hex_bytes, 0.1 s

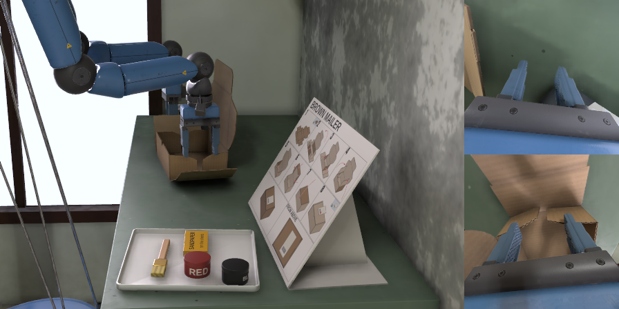R -74 510 1648, 2 100 0, -97 2 -25, 69. L -185 540 2061, 2 100 -7, -25 7 97, 45. Base. Camera 593, 1 30 95, 100 -2 0

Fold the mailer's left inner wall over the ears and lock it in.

8008008008008008004168017BF80E831802800841800800800
